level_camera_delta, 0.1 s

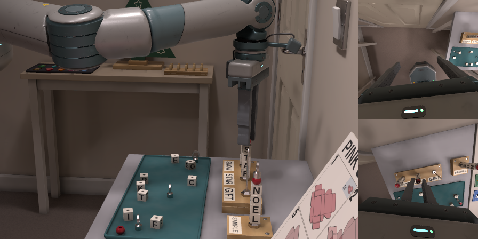R 142 346 1006, 0 100 0, -42 0 -91, 26. L 80 154 1449, 0 100 0, 9 0 -100, 128. Camera 468, 0 29 96, 100 0 0

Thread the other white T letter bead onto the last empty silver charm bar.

R477482505500500500500 L500500500500500500500
